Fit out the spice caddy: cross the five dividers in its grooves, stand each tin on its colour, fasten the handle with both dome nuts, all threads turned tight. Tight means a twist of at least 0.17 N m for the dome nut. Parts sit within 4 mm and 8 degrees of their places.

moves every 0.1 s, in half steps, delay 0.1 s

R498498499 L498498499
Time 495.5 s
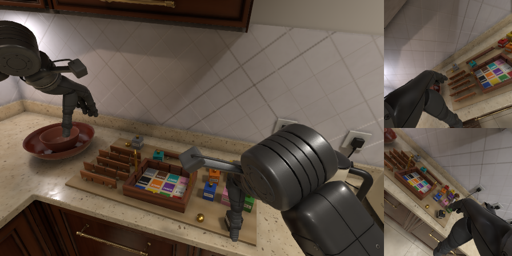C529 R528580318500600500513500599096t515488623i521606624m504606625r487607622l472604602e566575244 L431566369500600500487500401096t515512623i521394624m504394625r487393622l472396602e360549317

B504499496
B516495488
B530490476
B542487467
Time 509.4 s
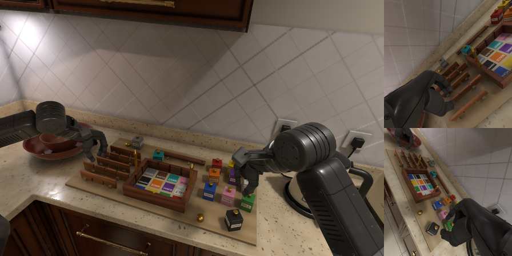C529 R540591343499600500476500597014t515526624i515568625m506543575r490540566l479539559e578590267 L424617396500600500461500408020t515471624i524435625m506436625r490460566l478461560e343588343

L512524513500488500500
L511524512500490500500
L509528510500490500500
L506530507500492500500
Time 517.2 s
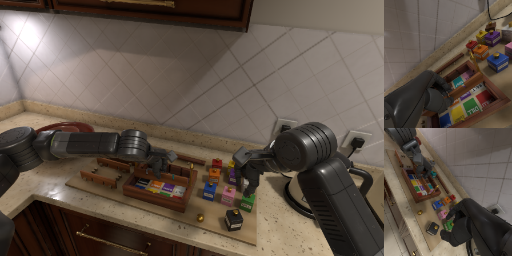C529 R541590343499600500476500597015t515525624i515568626m506543575r490540566l479539560e578590268 L482622383507600504472506404002t514462624i521445625m503445626r490460566l478461560e392585359

L491506498501500504500
L494506500502500506500
L498506499502500508500
L501506502502500508500
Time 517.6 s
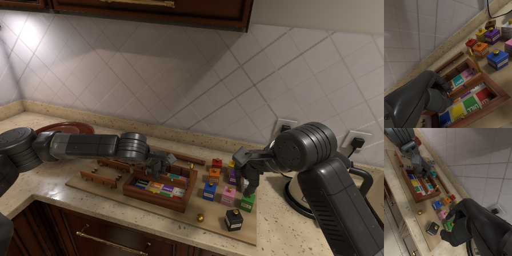C529 R541590343499600500476500597015t515525624i515568626m506543575r490540566l479539560e578590268 L481623382504600504472506404002t515462624i521445625m503445626r490460566l478461560e393585359

L502504508
L501502504503500503500
L501502496
L500500492
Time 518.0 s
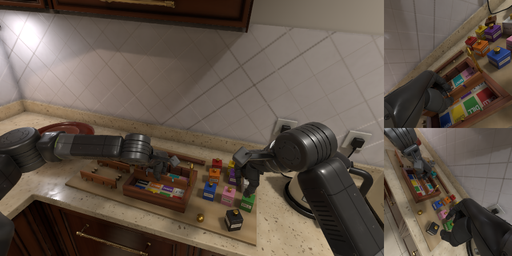C529 R541590343499600500476500597015t515525624i515568626m506543575r490540566l479539560e578590268 L482624383500600506471506404002t515462624i521445625m503445626r490460566l478461560e395585359

hold
hold
hold
L496498499
L496500499e496492499
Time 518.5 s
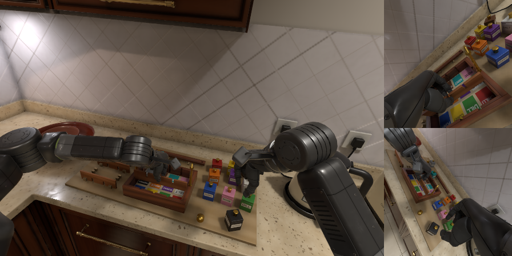C529 R541590343499600500476500597015t515525624i515568626m506543575r490540566l479539560e578590268 L482625383500600506471506404002t515462624i521445625m503445626r490460566l478461560e395585359

L496510499e500500500
L496520499e498506501
L496528499e501516502
L498528499
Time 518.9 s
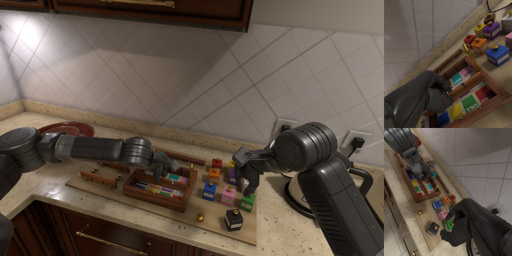C529 R541590343499600500476500597015t515525624i515568626m506543575r490540566l479539560e578590267 L482628383500600506471506404002t515462624i521445625m503445626r490460566l478461560e394585359

L498524499
L496516499
hold
hold
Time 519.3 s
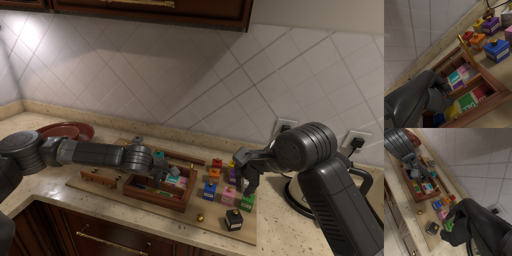C529 R541590343499600500476500597015t515525624i515568626m506543575r490540566l479539560e578590268 L482632383500600506471506404002t515462624i521445625m503445626r490460566l478461560e394588359

L498498499
hold
hold
Lt498512499i500492500m499491499
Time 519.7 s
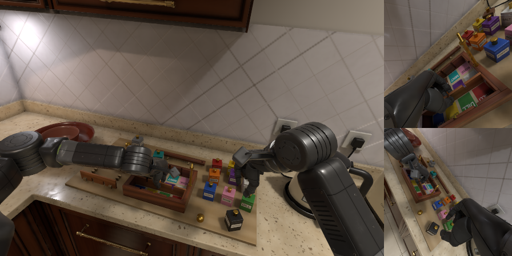C529 R541590343499600500476500597015t515525624i515568626m506543575r490540566l479539560e578590268 L482632383500600506471506404002t515462624i521445625m503445626r490460566l478461560e394588359

Lt498516498i499492500m500491499
Lt498517498i498492500m500491499
Lt499505501i500493500m501495501
Lt500497502i501497500m501499501
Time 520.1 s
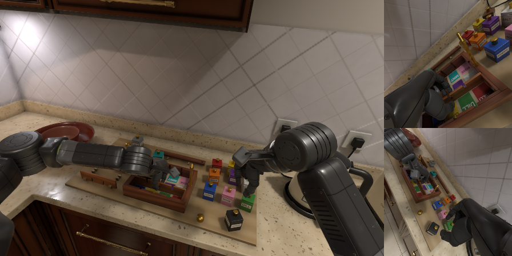C529 R541590343499600500476500597015t515525624i515568626m506543575r490540566l479539560e578590268 L482632383500600506471506404026t513478622i520437625m503436624r490460566l478461560e394588359

Lt501493502
Li500501500
hold
hold
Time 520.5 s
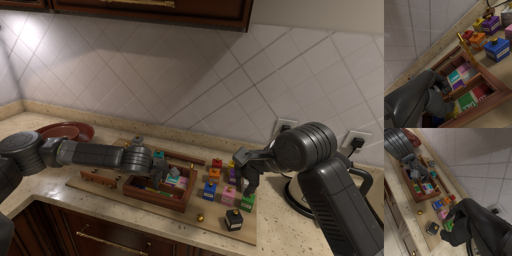C529 R541590343499600500476500597015t515525624i515568626m506543575r490540566l479539560e578590268 L482632383500600506471506404021t514472624i521435625m503435625r490460566l478461560e394588359

L498476499t501499500i503500501m503500500
L498454501t502497499i503499500m503501499l501500499
L494426510501500502500t502492498i502502499m502504498r500499498l501500498
L485416522t501500500i501501500m501500500r500499500l501500500
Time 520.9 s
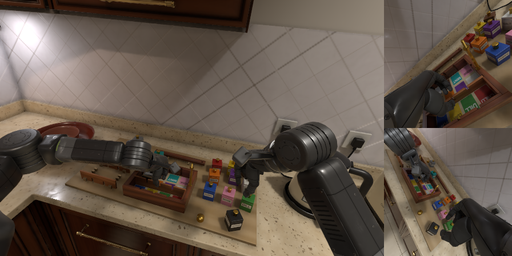C529 R541590343499600500476500597015t515525624i515568626m506543575r490540566l479539560e578590268 L482625383500600506471506404017t515468624i524435625m506437624r490460566l479461559e395584359

L472430551500500506500m500499501
L458458577501500510500r500500501l500500501e482478496
L447482590501500512500e479486497
L439492590501500512500e475494498
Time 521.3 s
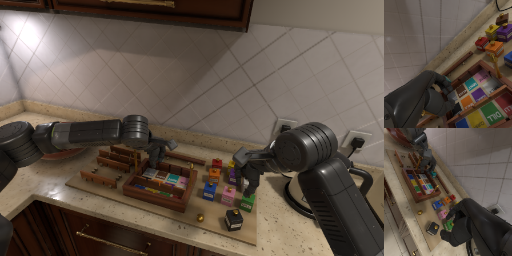C529 R541590343499600500476500597015t515525624i515568626m506543575r490540566l479539560e577590268 L474615397494600506471504404019t515470624i524436625m506436625r490460566l479461560e392579358

L430500580501500512500e471500499
L420498575501498512500
L411496565503498512500
L406498553501500512500
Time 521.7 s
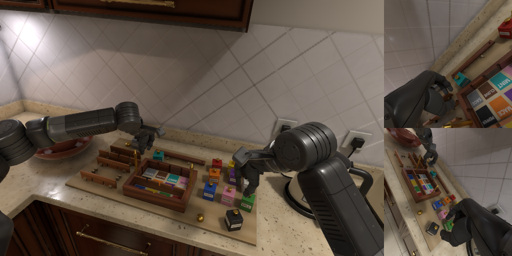C529 R541590343499600500476500597015t515525624i515568626m506543575r490540566l479539560e578590267 L459615413485599506471502404020t515470624i524436625m506436625r490460566l479461560e385579358

L400500543501500512500
L397506533501500510500e438504491
L409530524503498510500e439508489
L425556515502498508500e450522492
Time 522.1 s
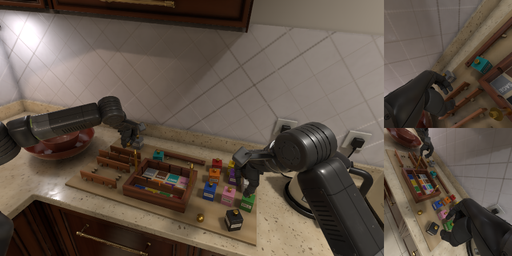C529 R540590343499600500476500597015t515525624i515568626m506543575r490540566l479539560e578591268 L437619421477597507472500404020t515470624i524436625m506436625r490460566l479461560e373581356

L454570508
L478572502499500502500
L494558500
L498542499
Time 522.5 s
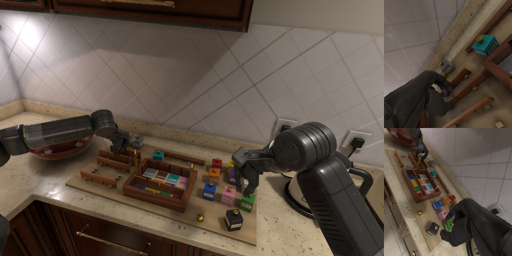C529 R540590343499600500476500597015t515525624i515568626m506543575r490540566l479539560e578590267 L433631422475597507472499404020t515470624i524436625m506436625r490460566l479461560e369587356

L499520498
hold
hold
hold
hold
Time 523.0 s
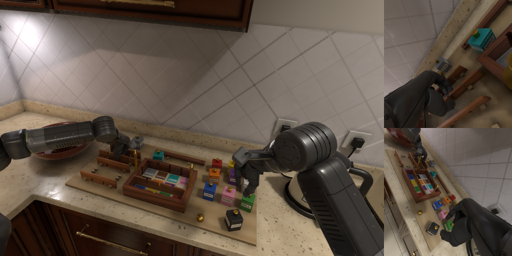C529 R540590343499600500476500597015t515525624i515568626m506543575r490540566l479539560e578590267 L433634422475597507472499404020t515470624i524436625m506436625r490460566l479461560e368588356

hold
Lt500494500i497506500m498507500
L498498499t500492500i497508500m498509500
Li498508500
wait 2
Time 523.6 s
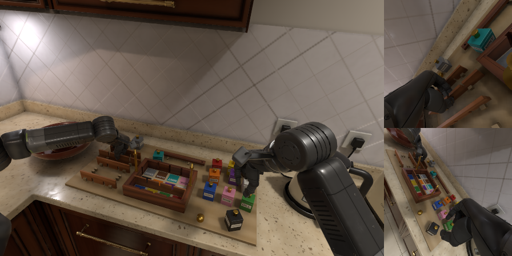C529 R540590343499600500476500597015t515525624i515568626m506543575r490540566l479539560e578590267 L433634422475597507472499404004t515463624i521444626m504444626r490460566l479461560e368588356

Lt500498500
Lt500496500m499501499
Lt500495500
Lt500495499i499501499
Lm500502499
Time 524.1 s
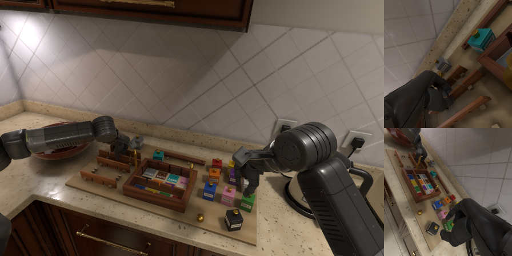C529 R540590343499600500476500597015t515525624i515568626m506543575r490540566l479539560e578590267 L433634422475597507472499404003t515462625i521444626m503444625r490460566l479461560e368588356

Lt499496498m501502499
Lt499497497i499502499m502503499
Li500503499
L498486499i500504499m501504498
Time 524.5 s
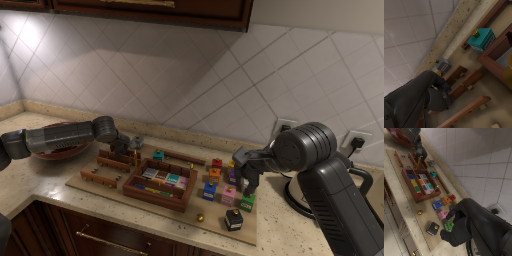C529 R540590343499600500476500597015t515525624i515568626m506543575r490540566l479539560e578590267 L433634422475597507472499404003t515462624i520444625m505444625r490460566l479461560e368588356

L498466499
L499444498
L499430498
L503418495e510460497
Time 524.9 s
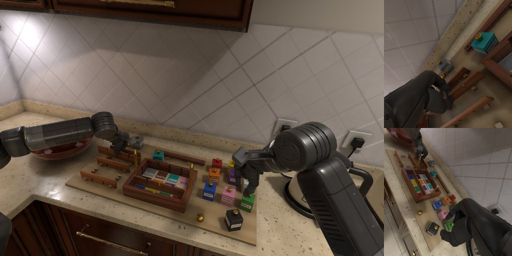C529 R540590343499600500476500597015t515525624i515568626m506543575r490540566l479539560e578590267 L433627422475597507472499404002t515463623i521446625m505445625r490460566l479461560e369585356

L509406494e518450497
L527410485502500499500
L555420473
L579450461502500499500
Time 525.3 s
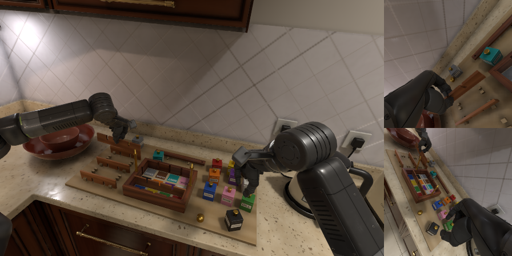C529 R540590343499600500476500597015t515525624i515568626m506543575r490540566l479539560e578590267 L438608419476597507472500404002t515463623i521446625m505445625r490460566l479461560e374576356

L594478455504502499500
L599500453
L599510451504500499500e575492503
L599510451504500499500e581492500
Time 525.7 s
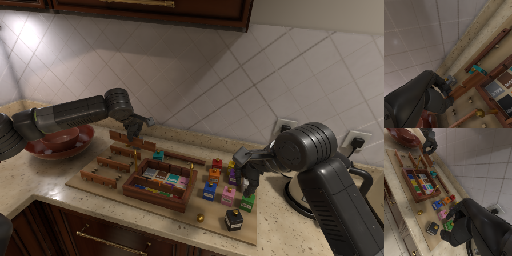C529 R541590343499600500476500597015t515525624i515568626m506543575r490540566l479539560e578590267 L456606411476597509471502404002t515463623i521446625m505445624r490460566l479461560e388574357

L598510449506500498500e580494496
L597514452e585498492
L596514454504500499500
L581524460
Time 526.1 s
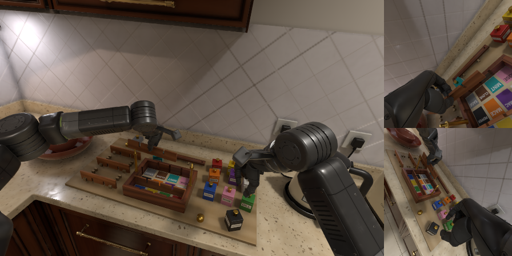C529 R541590343499600500476500597015t515525624i515568626m506543575r490540566l479539560e578590267 L476609402476596512471505404002t515463623i521446625m505445624r490460566l479461560e406573355

L549534473
L519538487501500498500
L503528495
L498514499
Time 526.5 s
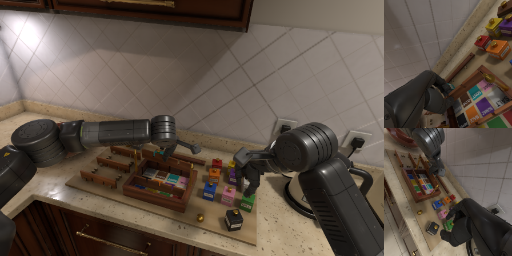C529 R541590343499600500476500597015t515525624i515568626m506543575r490540566l479539560e577590268 L486616397477596513471506404002t515463623i521446625m505445625r490460566l479461560e411577355

hold
hold
L498498499
hold
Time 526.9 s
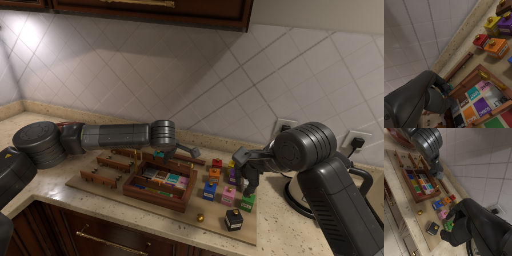C529 R541590343499600500476500597015t515525624i515568626m506543575r490540566l479539560e578590267 L486617397477596513471506404002t515463623i521446625m505445624r490460566l479461560e411577355

hold
hold
L496504493499498502500
L496510485499496504500
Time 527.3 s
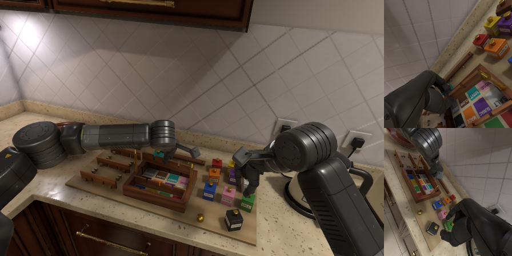C529 R541590343499600500476500597015t515525624i515568626m506543575r490540566l479539560e578590268 L486617397477596513472506404002t515463623i521446625m505445624r490460566l479461560e411577355

L495512483497496505500
L494512483497494505500
L495512489
L497510495
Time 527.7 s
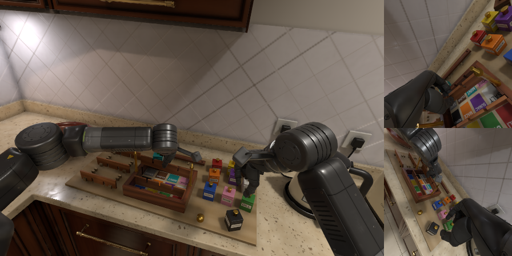C529 R541590343499600500476500597015t515525624i515568626m506543575r490540566l479539560e578590268 L485620394473596511475504403002t515463623i521446625m505445624r490460566l479461560e413578355

L497506503501500502500
L498504507
L503504503500500500500
L504504499499500496500
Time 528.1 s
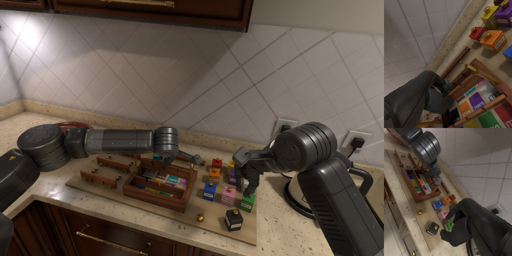C529 R541590343499600500476500597015t515525624i515568626m506543575r490540566l479539560e578590268 L485622395472595511475503403002t515463623i521446625m505445625r490460566l479461560e414579355

L501506498498500492500
L495506497497500490500
L494504493498500492500
L494502491
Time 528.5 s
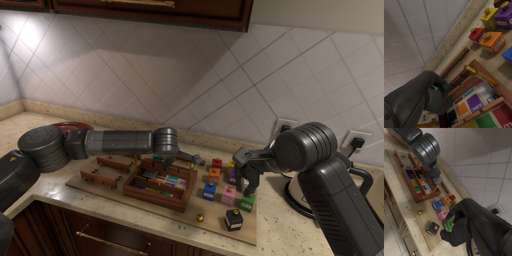C529 R540590343499600500476500597015t515525624i515568626m506543575r490540566l479539560e578590268 L486624395477597509475503403002t514463623i521446625m505445624r490460566l479461560e411581356

L493502496499500496500
L494502502
L495500503
hold
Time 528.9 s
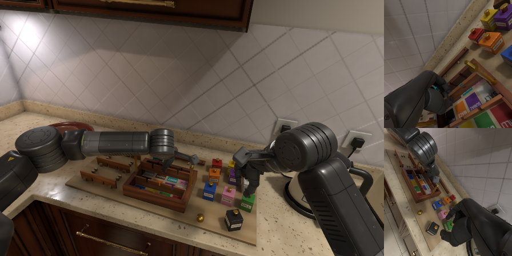C529 R541590343499600500476500597015t515525624i515568626m506543575r490540566l479539560e578590267 L486625395479597509475503403002t514463623i521446625m505445624r490460566l479461560e410581356

L496498499
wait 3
L498500499
L498510499
L498520499e500504500
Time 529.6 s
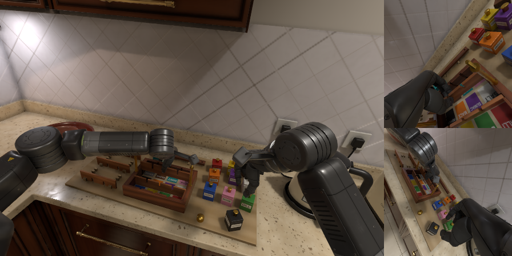C529 R541590343499600500476500597015t515525624i515568626m506543575r490540566l479539560e578590268 L485625395479597509475503403002t514463623i521446625m505445624r490460566l479461560e410582356

L496528499
L496530499
L496528499
L496518499
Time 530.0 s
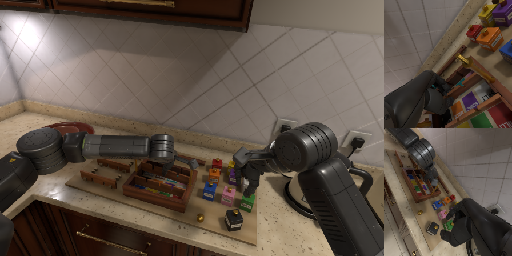C529 R541590343499600500476500597015t515525624i515568626m506543575r490540566l479539560e578590268 L485631395479597509475503403002t514463623i521446625m505445624r490460566l479461560e410584357

L498508499t500498502i501498501m498498502
Lt501497502i501497501m497497502
Lt501496502i502496502m497497503
Lt502494500i501499500m499499500
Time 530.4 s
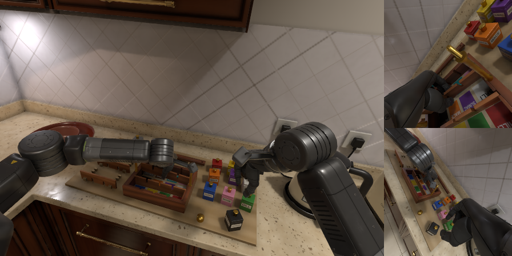C529 R541590343499600500476500597015t515525624i515568626m506543575r490540566l479539560e577590268 L485633395479597509475503403005t514463626i521443626m503443626r490460566l479461560e410585357

Lt502494499i500501500m501501500
Lt499512500i499492500m502492499
R498498499 Lt500509498i499492500m501493499
Lt501507497i499492500m501494499
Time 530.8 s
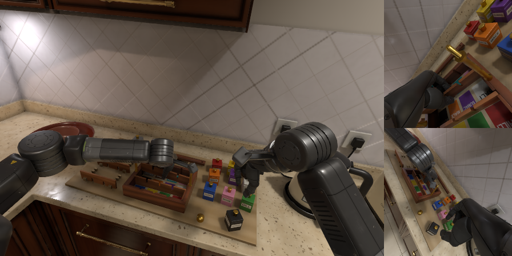C529 R541590343499600500476500597015t515525624i515568626m506543575r490540566l479539560e577590268 L485633395479597509475503403017t514469626i521437626m504437626r490460566l479461560e410585357

Lt499507498i500498499
Lt499503500i500500499
Lt498501501
Lt499498500
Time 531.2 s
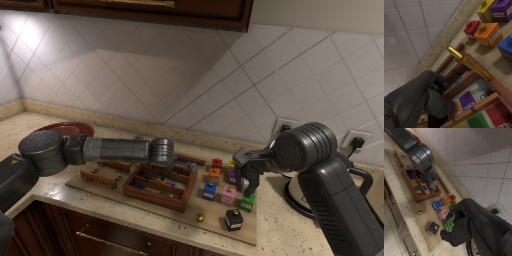C529 R541590343499600500476500597015t515525624i515568626m506543575r490540566l479539560e578590267 L485632395479597509475503403023t513473624i521435625m504436625r490460566l479461560e410585357

hold
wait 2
L498480499
L498462499
L498448499
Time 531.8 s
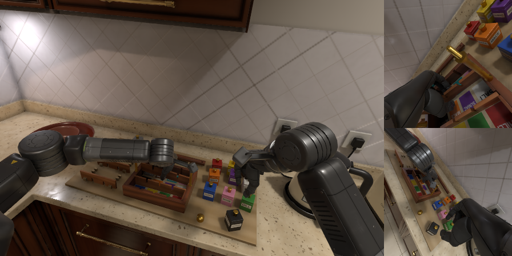C529 R541590343499600500476500597015t515525624i515568626m506543575r490540566l479539560e578590267 L485630395479597509475503403021t513471624i521435625m504436625r490460566l479461560e410583357

L494448500
L476458504499502496500
L457472509497502495500
L441486513494502493500e439498510
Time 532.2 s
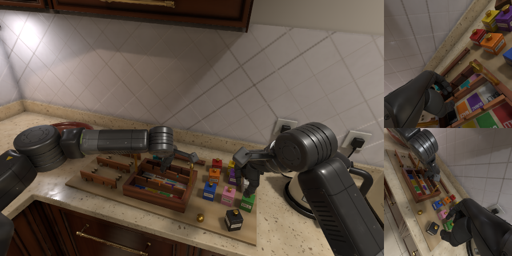C529 R541590343499600500476500597015t515525624i515568626m506543575r490540566l479539560e578590267 L483622395480598508474503403021t513471624i521435625m504436625r490460566l479461560e405580357

L440494514492502492500e438498508
L447508512494502493500
L461520508497502495500
L478528502497502497500
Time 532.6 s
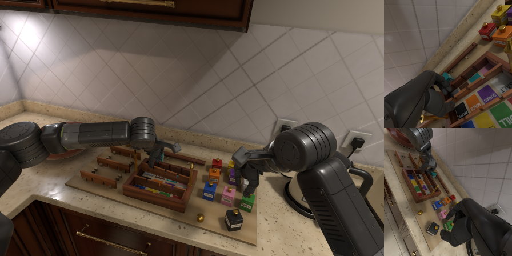C529 R540590343499600500476500597015t515525624i515568626m506543575r490540566l479539560e578590267 L472622398485599505473500404021t513471624i521435625m504436625r490460566l479461560e394581358

L490526501
L498516499
hold
hold
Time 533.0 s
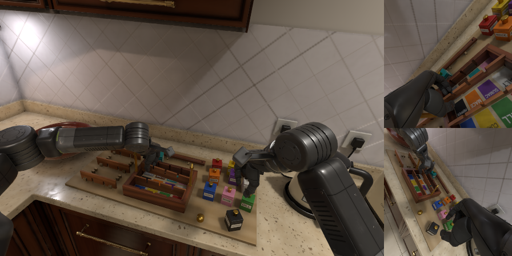C529 R541590343499600500476500597015t515525624i515568626m506543575r490540566l479539560e578590267 L471627398486599504472500404021t513471624i521435625m504436625r490460566l479461560e392584359

hold
Lt501491500i500508500m500509500
hold
Lt501492500i500508500
hold
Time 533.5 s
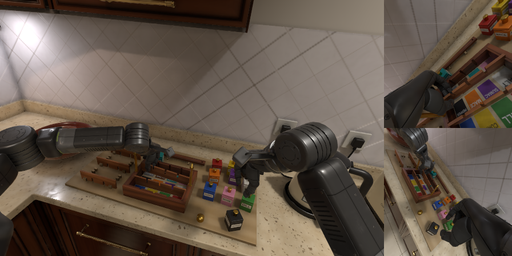C529 R541590343499600500476500597015t515525624i515568626m506543575r490540566l479539560e578590267 L471627398486599504472500404006t514464624i521442625m504443626r490460566l479461560e392584359

hold
Lt500498500m500502499
Lt500497500i499502500
Lt500496500i499503500m500503498
Lt501495499i499504499m500504498
Li500504498
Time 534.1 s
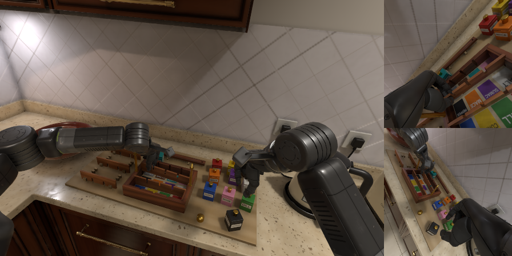C529 R541590343499600500476500597015t515525624i515568626m506543575r490540566l479539560e578590267 L471627398486599504472500404003t514462625i521444626m504444625r490460566l479461560e392583359

Lt501494498i500502499
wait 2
L498504499
L498508499
L498512499
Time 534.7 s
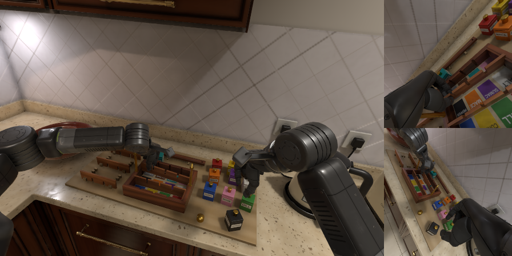C529 R541590343499600500476500597015t515525624i515568626m506543575r490540566l479539560e578590267 L471627398486599504472500404002t514462625i521444626m504445625r490460566l479461560e392584359

L496512499
L496514499
L496514499
L498514499
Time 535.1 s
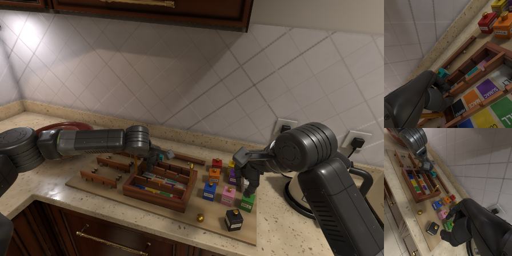C529 R541590343499600500476500597015t515525624i515568626m506543575r490540566l479539560e578590267 L471630398486599504472500404002t514462625i521444626m504445625r490460566l479461560e392585359

L498514499
L497514497
L497512497
L497508497t500500499i501501500m500500501
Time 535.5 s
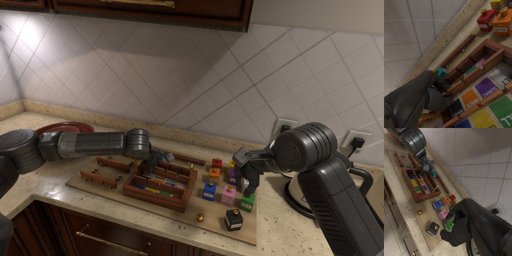C529 R541590343499600500476500597015t515525624i515568626m506543575r490540566l479539560e578590267 L471632399486599504472500404002t514462625i521444626m504444625r490460566l479461560e392587359

Li501501499
Lt500501499
Lm501502499
Lt501499500i500503498m501503498
Lt500507500i500492500m500491500
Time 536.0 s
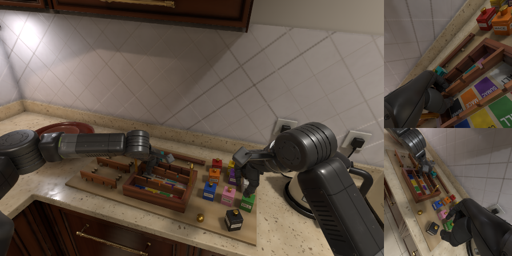C529 R541590343499600500476500597015t515525624i515568626m506543575r490540566l479539560e578590267 L471633398486599504473500404005t514463624i522443625m504443626r490460566l479461560e392587359

Lt499507500m499491499
Lt499508500i499491500m499491499
Lt499504500i500496501m499497501
Lt500501500i500500501m500501501
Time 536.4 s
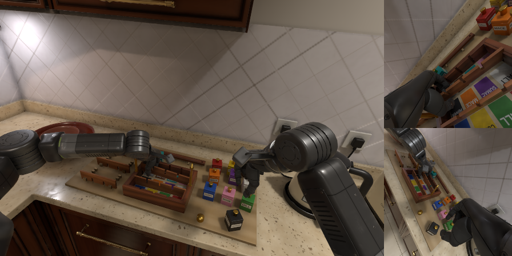C529 R541590343499600500476500597015t515525624i515568626m506543575r490540566l479539560e578590267 L471633398486599504472500404020t514470624i521435625m504435625r490460566l479461560e392587359

Li501502500
Li500503500m500502500
hold
hold
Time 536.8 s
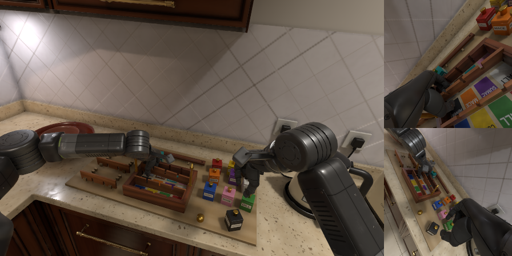C529 R541590343499600500476500597015t515525624i515568626m506543575r490540566l479539560e578590267 L471633398486599504472500404019t514470624i522437626m503436626r490460566l479461560e392587359

hold
L496482499
L496464499
L498448501i500499500
L498450499
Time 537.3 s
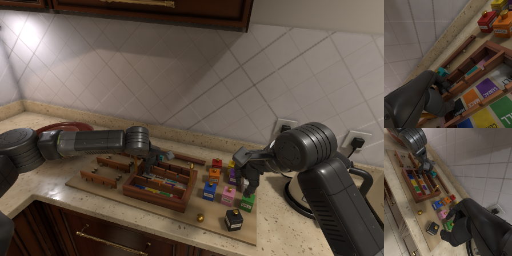C529 R541590343499600500476500597015t515525624i515568626m506543575r490540566l479539560e578590267 L471627398486599504472500404019t514470624i522437626m503436626r490460566l479461560e392584359

L498468499m501499499
L496490499499500498500
L496512499e498502501
L496520499e498502501
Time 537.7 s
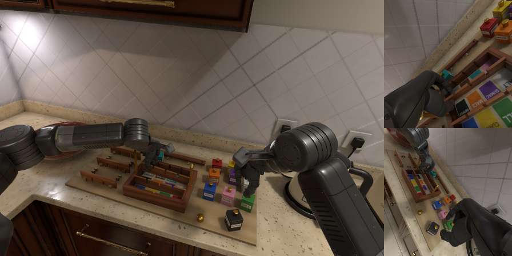C529 R541590343499600500476500597015t515525624i515568626m506543575r490540566l479539560e578590267 L471624398487599503472499404020t514470624i522436626m504435625r490460566l479461560e392583359

L498514499i499499499e500502500
Le504504501
hold
hold
